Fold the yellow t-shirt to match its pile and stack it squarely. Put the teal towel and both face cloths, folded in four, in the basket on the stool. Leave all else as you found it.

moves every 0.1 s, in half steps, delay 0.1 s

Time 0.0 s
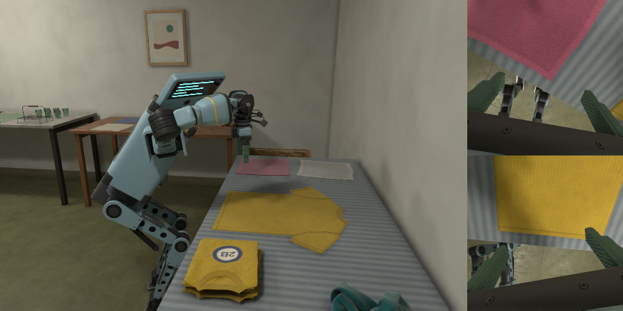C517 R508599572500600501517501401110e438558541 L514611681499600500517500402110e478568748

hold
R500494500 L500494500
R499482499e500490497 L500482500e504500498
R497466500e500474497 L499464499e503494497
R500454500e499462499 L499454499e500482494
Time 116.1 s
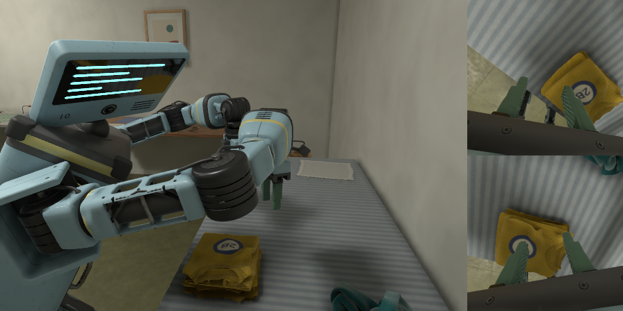C517 R522594454500600500532500405050e495551383 L501594507500600500531500405050e447554561

hold
hold
hold
B503500495
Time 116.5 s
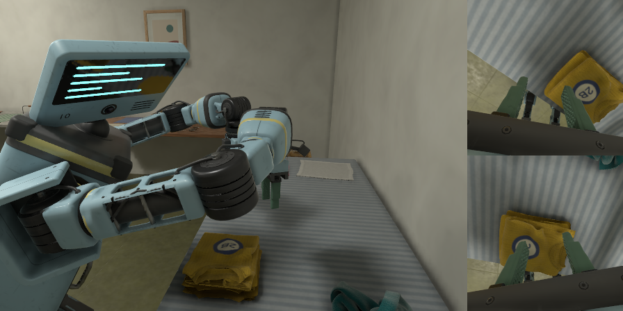C517 R522594454500600500528500404050e495551383 L501594508500600500528500404050e447554561

B512498481
B523496465
B528496458
B524497464
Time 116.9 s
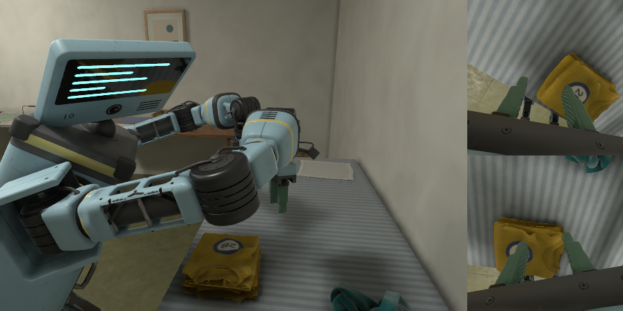C517 R530594443500600500520500402050e497551374 L514594498500600500520500402050e464554556

R499500501 B513498480
hold
B499500500
B500500498
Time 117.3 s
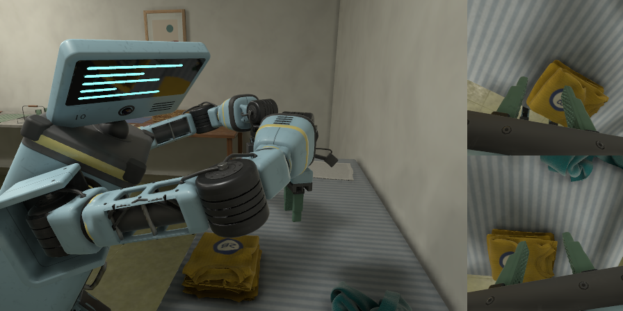C517 R533594438500600500516500401050e497551370 L518594494500600500516500401050e472554553

L504502501 B503500496
B505499494
B505499493
B505499491
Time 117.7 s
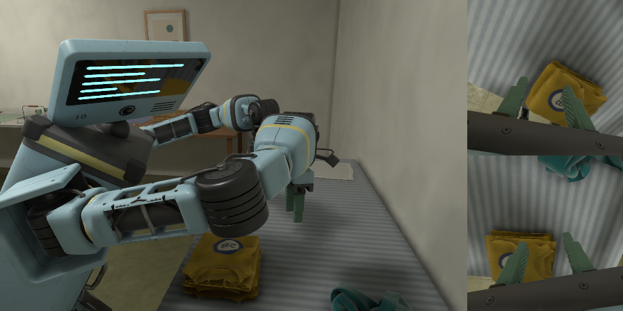C517 R535594435500600500515500401050e498551368 L521594492500600500515500401050e475554552

B506499490
B507499489
B508499488
B509499487
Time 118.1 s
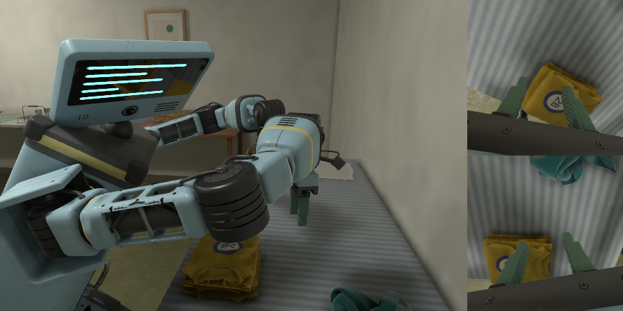C517 R537594431500600500511500401050e498551365 L526594487500600500511500401050e481554549

B509499487
B509499486
B510499485
B510499484
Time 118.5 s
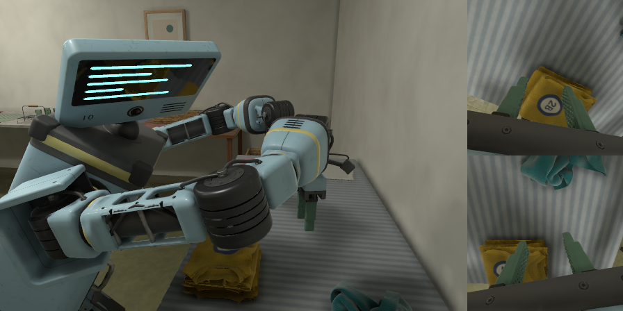C517 R540594425500600500507500400050e498551361 L531594482500600500507500400050e490554545

B510498484
B511498484
B511498484
B510499484
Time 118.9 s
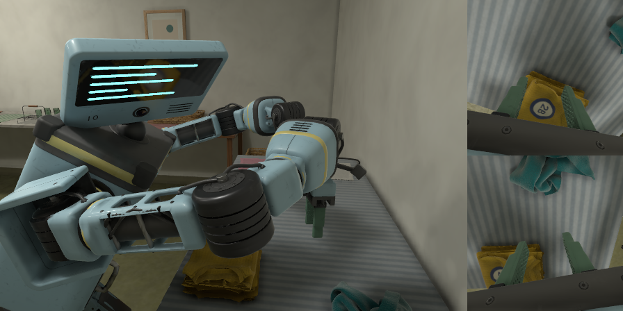C517 R543594417500600500502500400050e498551355 L537594475500600500502500400050e499554540

R500500500 B510499484
B510499484
B510498485
B510498485
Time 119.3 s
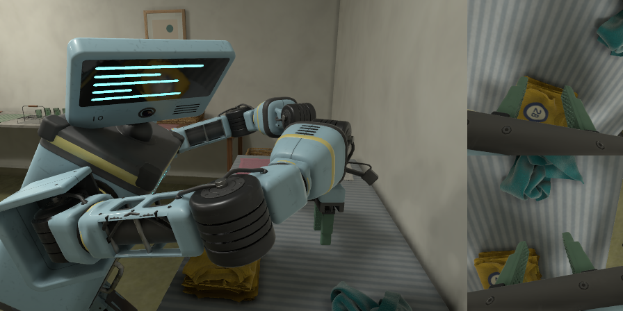C517 R546594410500600500497500400050e498551350 L543594468500600500497500400050e508554535

B510499485
B509499486
B508499487
B508499488
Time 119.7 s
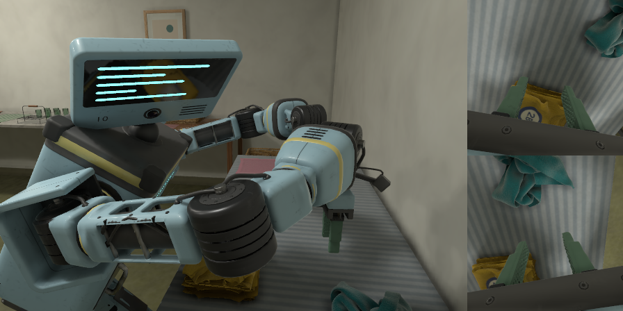C517 R548594404500600500493500400050e498551346 L547594461500600500493500400050e515554530

B507499489
B507499490
B506499492
B505499493
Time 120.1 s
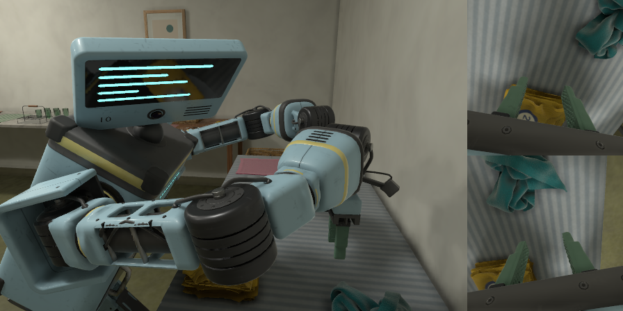C517 R550594399500600500490500401050e497551343 L551594456500600500490500401050e521554526

B504500494
B503500495
B502500496
hold
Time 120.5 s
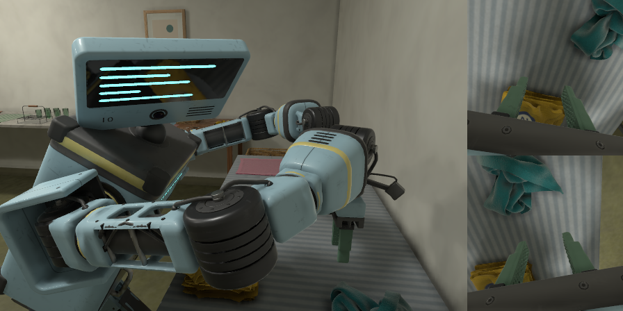C517 R550594396500600500488500401050e497551341 L552594454500600500488500401050e523554524

hold
hold
hold
hold
hold
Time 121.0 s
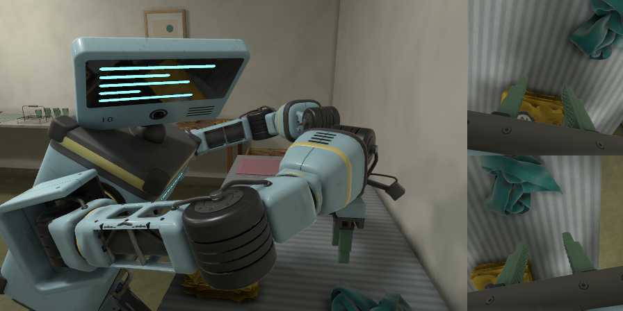C517 R550594396500600500488500401050e497551341 L552594454500600500488500401050e523554524

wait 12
R505510494500492500500 L517508497494500497500
R508518488500484500500 L535516495490502493500
R512526484500480500500 L545522493488502492500
R515528484500478500500 L548526490486502492497
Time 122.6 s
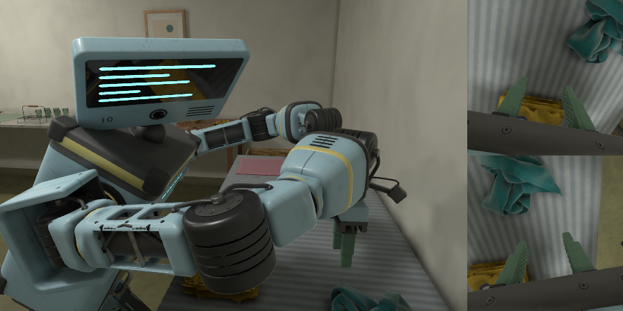C517 R551596395500600500496500400050e497553340 L557596453503600495488496401050e524557525

R514532483500476500500 L551528487484502491500
R512534484500474500500 L552532486483502489500
R512538484500472500500 L553534484483502489500
R514540483500470500500 L553538484483502489500
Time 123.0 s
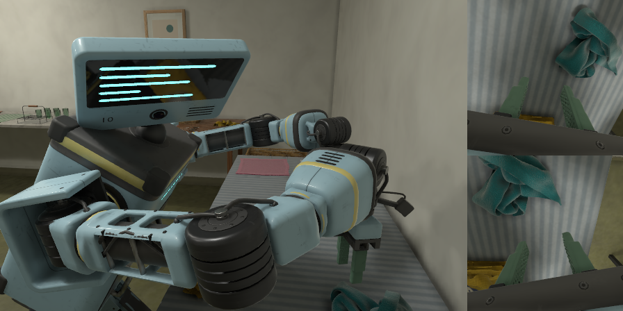C517 R554604391500600500515500401050e498558339 L568603450509598483486484402047e525563526

R512544484500470500500 L550542481481502488500
R511544485500470500500 L549544480481502488497
R509546487500470500500e500520494 L545544479480502489500
R508548488500472500500e500516494 L540546477480502489500e501538499
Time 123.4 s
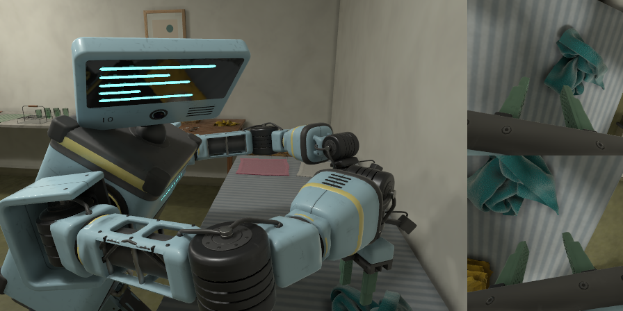C517 R557613388500600500537500407050e498563338 L579612446517594469482472406044e525572525

R507548487500472500500 L537550478481500491500e497532500
R510544490501474499500 L537544475480500492500
R505554491500476500500 L530558476481502494500
R505548491499476499500 L530550476483502492500
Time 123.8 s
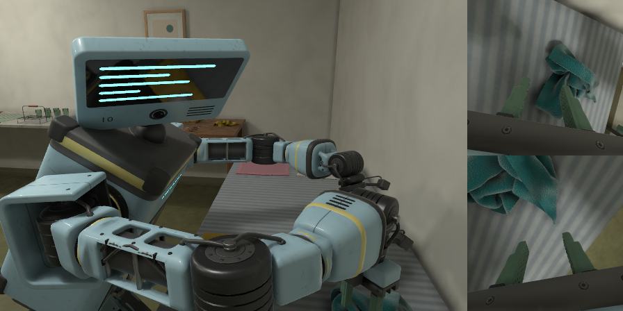C517 R559625385500600500558500418050e498568337 L588624440522586454479458412044e525580524

R503548494500478500500 L526548478484500493500
R503544494500480500500 L522546477484500493500
R503540497500480500500 L518544478486500495500
R503534497500484500500 L515538481487500496500
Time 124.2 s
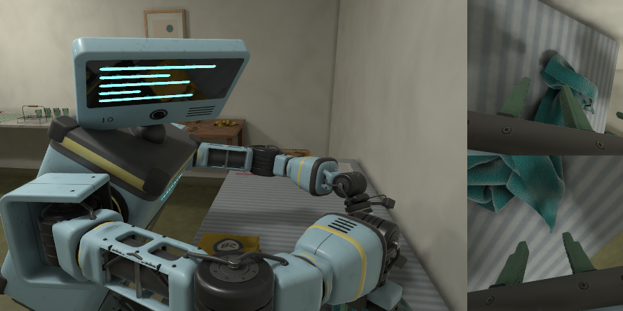C517 R559634384500600500569500427050e498573337 L592634436525580445477450416044e524589521

R501520499500492500500 L510522490
L503508497
hold
hold
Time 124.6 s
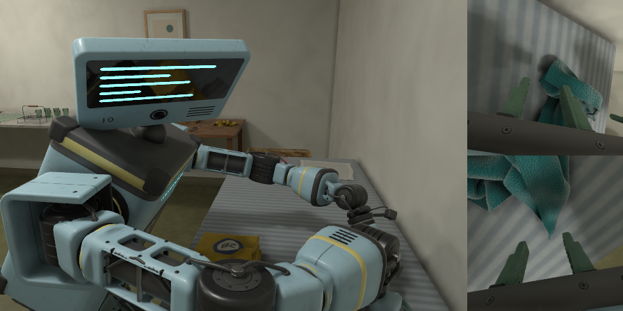C517 R560638384500600500573500431050e498575338 L594638434526577442476447419044e524591519

R500506500 L495484514502496504500
R500510500 L490468529502492510500
R500512500 L486458539500490511500
R500514500 L484456543500488514500
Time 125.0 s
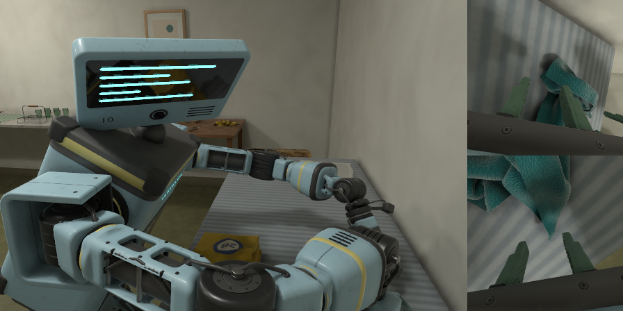C517 R560639384500600500573500431050e498576338 L592632439525579444483446417044e524588525

R501516499 L483454547502488516500
R501516499e501502501 L478458550503488517500
R500516500 L475460553501486517500
R500516500 L471460555498484520500
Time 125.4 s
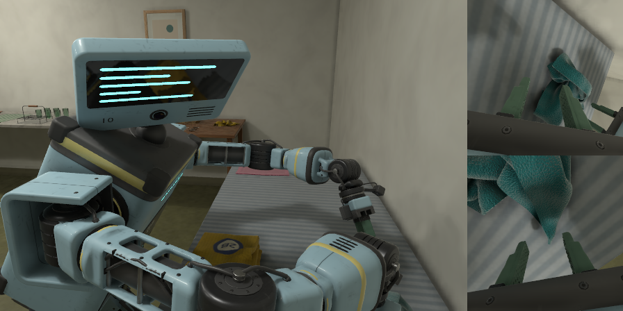C517 R560643383500600500573500431050e498577338 L588623450521582447499446416044e522583534

R500516500 L469462556498486520500
R500518500 L466466556498486520500
R500518500 L464468556498486517500
R501518499 L462470555498486517500
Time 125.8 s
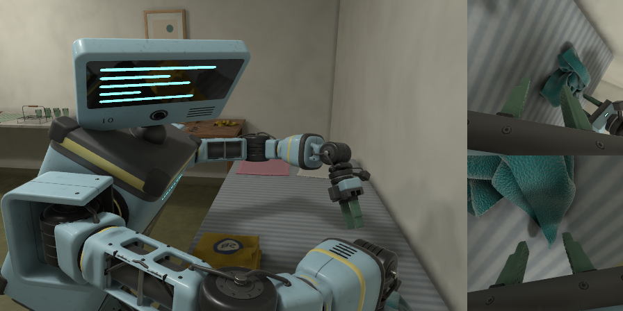C517 R560647383500600500573500431050e498579338 L581615462515584448516446417044e518579546

R501516499 L462476552499486518500
R500514500 L465480546498488517500
R500512500 L467484544498490514500
R500510500 L471490536499492513500
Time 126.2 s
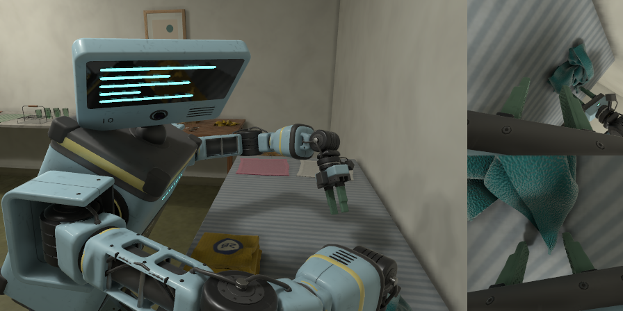C517 R560650383500600500573500431050e498580339 L573610473510585448530447420044e513578555

R500508500 L482494522
L495498506500498503500e495492506
hold
hold
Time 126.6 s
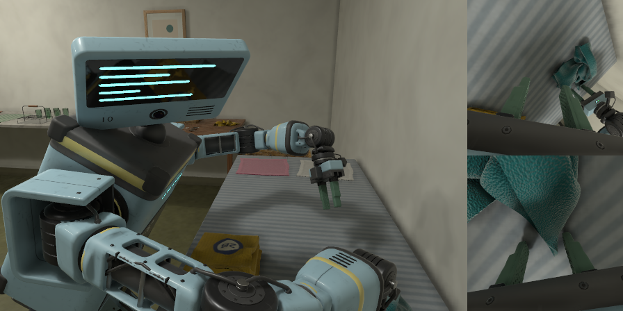C517 R560651383500600500573500431050e498580339 L571609476509585448534448421044e511576557

hold
R500498500
hold
R500498500
R500498500
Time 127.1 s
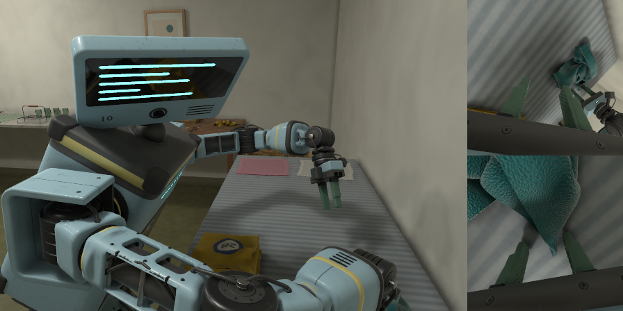C517 R560651383500600500573500431050e498580339 L571609476508585448534448421044e511576557

hold
hold
R500500500500498500490
hold
hold
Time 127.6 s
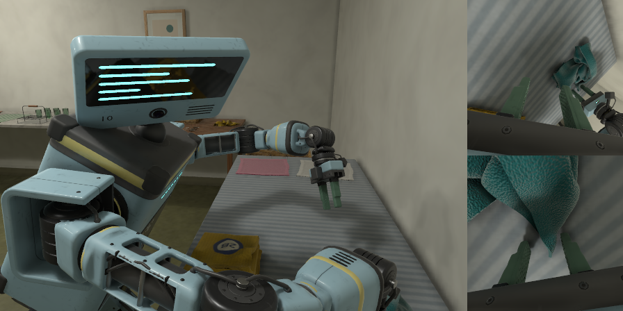C517 R560651383500600500573500432040e498580339 L571609476508585448534448421044e511576557

hold
R500500500500500500490
hold
R500500500500500500490
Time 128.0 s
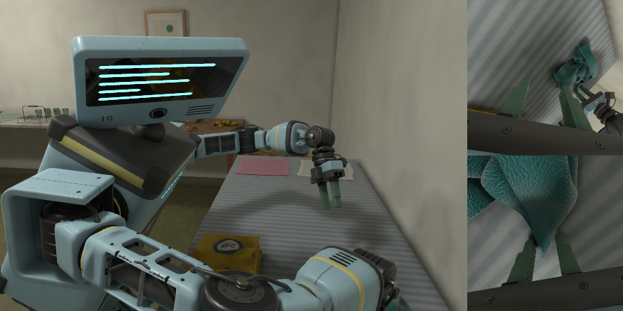C517 R560651383500600500573500432023e498580339 L571609476508585448534448421044e511576557

hold
R500500500500500500490
hold
hold
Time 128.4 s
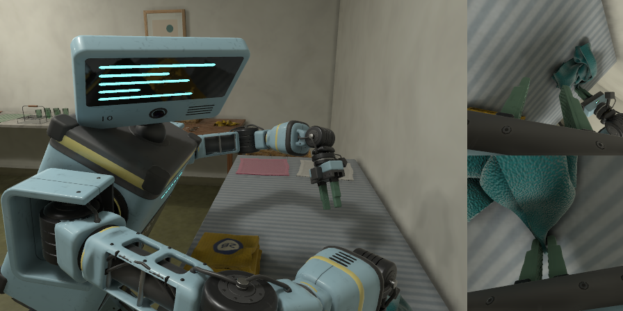C517 R560651383500600500573500432009e498580339 L571609476508585448534448421044e511576557

hold
R500500500500500500495
R500500500500500500495
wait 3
R500500500500500500490
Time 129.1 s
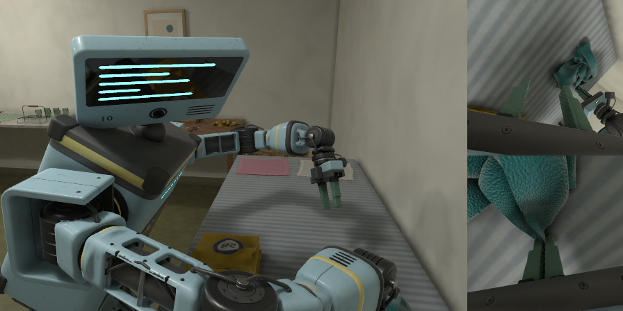C517 R560651383500600500573500432003e498580339 L571609476508585448534448421044e511576557

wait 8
R500502500
hold
hold
hold
R504476507500498497500 L494496503497498503500
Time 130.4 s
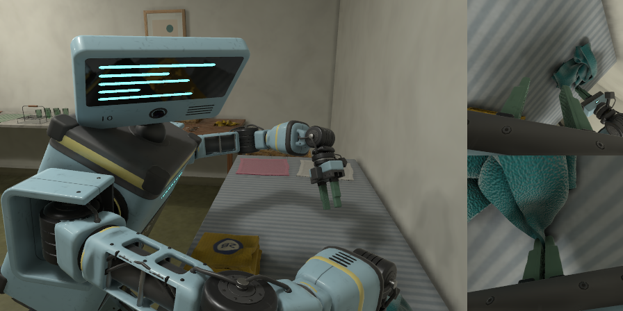C517 R560651383500600500573500432003e498580339 L571609476508585448534448421044e511576557

R507450512498496496500 L487490505496494507503
R510434515498494496500 L486488506493492510500
R510432518498492496500 L485486505492492512500
R512428519498492493500e506462505 L485486505492492512500
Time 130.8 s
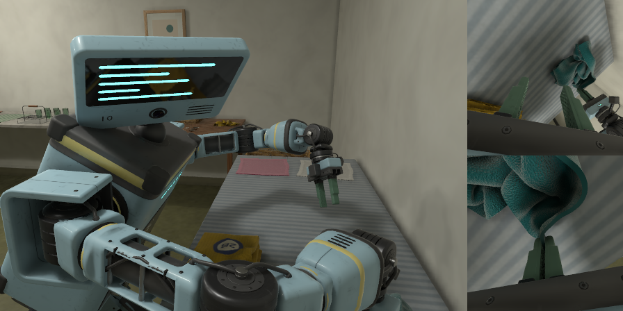C517 R562638386503600499576497435003e499575340 L568607477505583445541448426047e509576559

R511426521498492493500e504458507 L485484505492492512500
R509424522497492492500e503462508 L482484505491492513500
R512420525497490489500e503460511 L483482503489490512500
R512424525497490489500e505458515 L485486505489490515500
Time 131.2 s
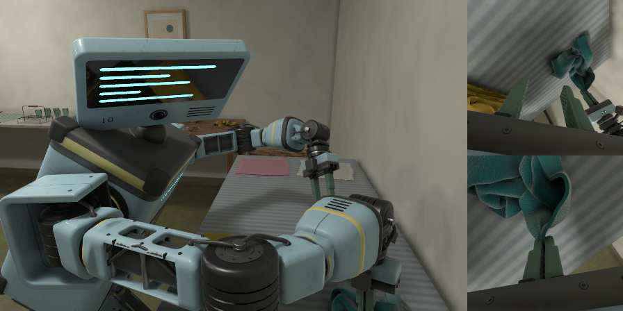C517 R564621391510599498580491440003e500566342 L564603478502579439551447432047e507577562

R515420525497490489500 L483480503489490515500
R515418528495490487500 L483480503489488515500
R512418528495490487500 L484482502491488516503
R511414527497488486500 L483480501488488516500
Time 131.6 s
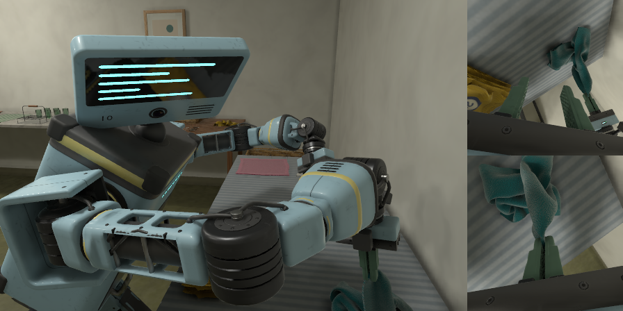C517 R567603397519598496583482447003e501557346 L561599479499574433563448441050e505576565

R509414525497488486500 L484480499488488516500
R506414522495490485500e496454519 L486478500488488516500
R505412521494488486500e491446519 L486478498488490516500
R499410518492488485500e491452516 L486478498489490517500
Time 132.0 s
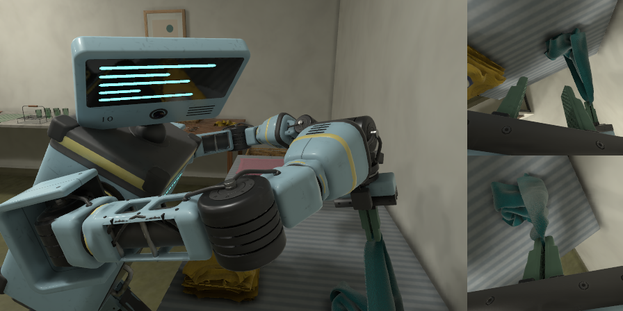C517 R569585402530595495585471455003e500547350 L557594478496568426573452452050e502577567

R496408516492490482500e488456510 L487476496489488517500
R495412514492490482500e486456512 L487478496488490519500
R492412512491490483500e483456512 L487478496487492520500
R490412510491490483500e483460509 L489478495487494520500
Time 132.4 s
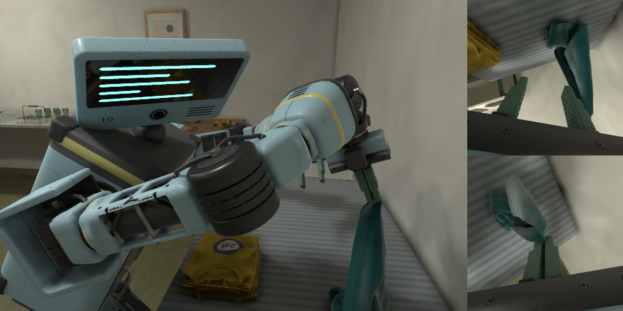C517 R568565405543590492583458464003e497538352 L554589478493560420583460462050e501577569

R488414510491490483500e482460508 L490478493488494519500
R486414509492490485500e479460508 L491476492488494519500
R483414509492490485500e478460509 L491478492489494520500
R483416509494490483500e478462509 L490478490489494520500
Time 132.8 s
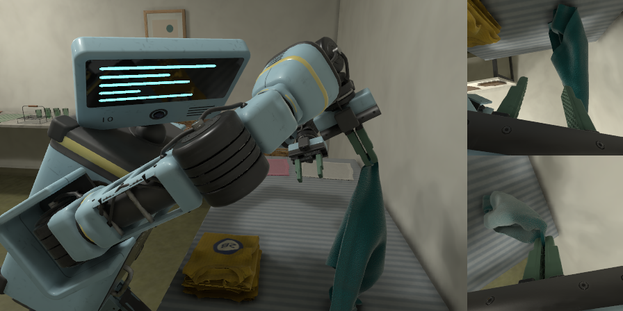C517 R565546408554584491580446473003e493529355 L552584476488551415590470469050e500578569

R485418508492490482500e478462509 L491476489488494519500
R483420506492492485500 L493478490488494519500
R480420506492494485500 L494480492488494519500
R479424505492496485500 L495482490489494517500
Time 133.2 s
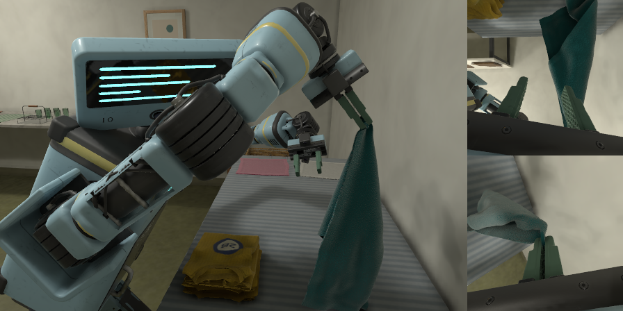C517 R561528409564576490574436481003e488521357 L551579474485542410595481476050e500578569

R478426506494496486500 L494480489491494516500
R476428505494496486500 L495480487491494516500e499496501
R475432504494498486500 L497482489491496516500e499496501
R473436502495498487500 L497482489491496513500
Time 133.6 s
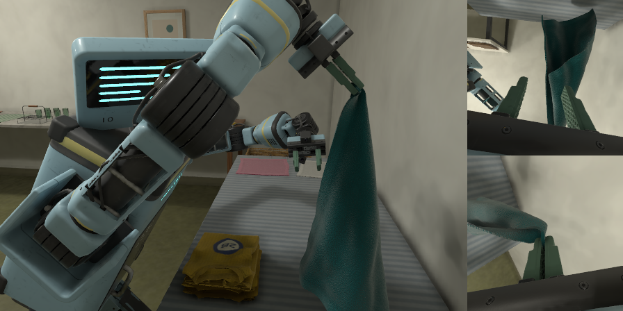C517 R556512410572569488567427486003e483515360 L550575471485533407598491481050e500578569

R476442502495496487500 L497484489491496513500
R476444502495496487500e490488507 L498484490492496512500
R480452501495498490500 L500488492495496511500
R489472500 L500492494496498507500
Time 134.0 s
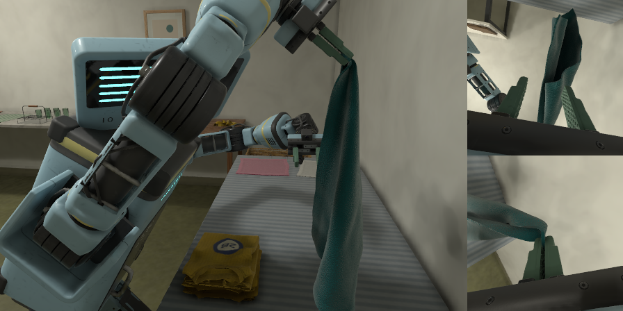C517 R551500411577562487562422490003e481511361 L549572469485527405599499484050e500578569

R496490502500500497500
hold
hold
hold
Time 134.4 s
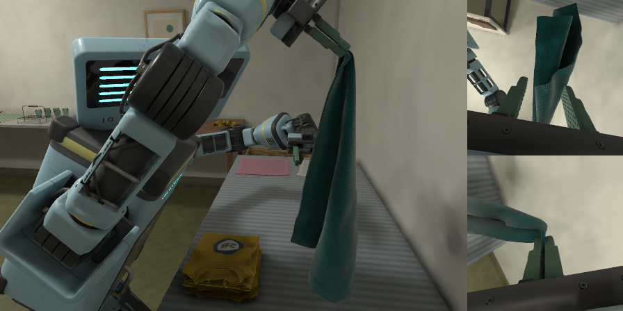C517 R550499411578562487561421490003e480511362 L549571469485526405599500484050e500579569

hold
hold
hold
hold
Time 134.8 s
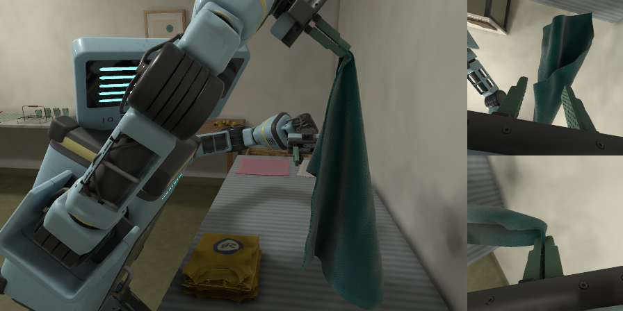C517 R550499411578562487561421490003e480511362 L549571469485526405599500484050e500579569

hold
hold
hold
hold
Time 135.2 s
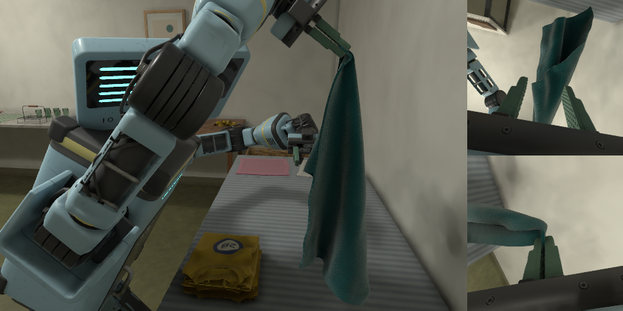C517 R550499411578562487561421490003e480511362 L549571469485526405599500484050e500579569

hold
hold
hold
hold
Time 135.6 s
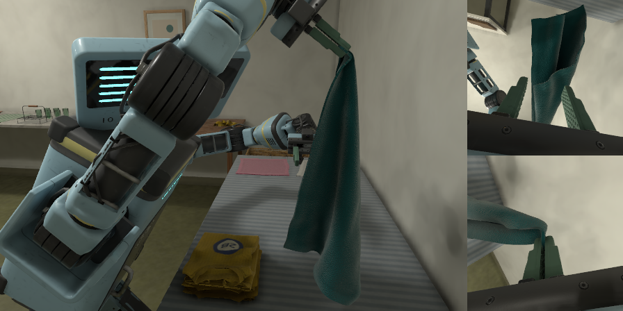C517 R550499411578562487561421490003e480511362 L549571469485526405599500484050e500579569

hold
hold
hold
hold
